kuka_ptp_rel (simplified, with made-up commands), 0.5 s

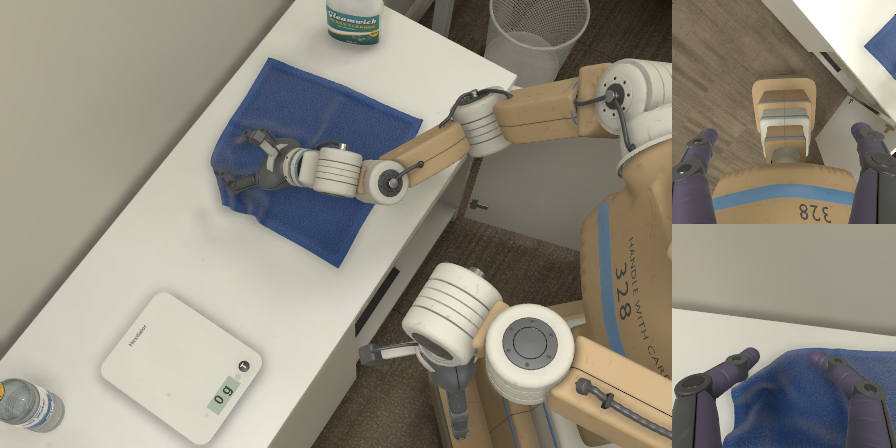R joints 29 28 -30 87 41 -64 115, 581 -474 815, 69 -52 -51, -61 -79 -1, 47, tips 0 -32 146, 0 32 147. L joints 157 -18 -144 67 4 84 -46, 362 -8 1111, -7 0 -100, 0 -100 0, 126, tips 0 75 146, 0 -74 147. Torso joints 413. Camera 490 146 1996, -5 -37 -93, -98 20 -3

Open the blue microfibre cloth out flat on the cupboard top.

R: PTP_REL {A1 11.89, A2 -4.09, A3 -14.94, A4 -12.33, A5 20.29, A6 -7.06, A7 -3.60}
R: GRIP(47.8)
L: PTP_REL {A1 0.10, A2 -0.03, A3 0.10, A4 0.05, A5 -0.03, A6 0.00, A7 0.08}
